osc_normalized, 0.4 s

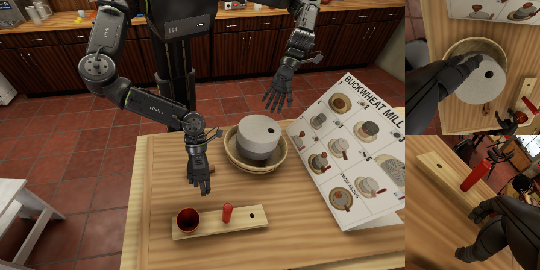R 603 -190 65, -1 1 -100, 94 -35 -1, 52, tips 13 7 104, 20 72 105, 5 72 105, -8 34 56, -17 33 50. L 527 125 228, 41 -87 -28, 12 -25 96, 40, tips 58 -74 73, 29 -122 79, 5 -130 84, -19 -123 80, -41 -103 70. Base. Camera 894 -334 633, -62 31 -73, 47 88 -2

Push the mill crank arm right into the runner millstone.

[-0.367, -0.012, 0.002, -0.002, -0.003, 0.078, -0.30, 0.000, 0.000, 0.000, 0.000, 0.000, 0.000, 0.000, 0.000, 0.000, 0.000, 0.000, 0.000, 0.000, 0.000, 0.000, 0.000, 0.000, 0.000, 0.000, 0.000, 0.000, 0.01, 0.000, 0.000, 0.000, 0.000, 0.000, 0.000, 0.000, 0.000, 0.000, 0.000, 0.000, 0.000, 0.000, 0.000, 0.000, 0.000, 0.000, 0.000]
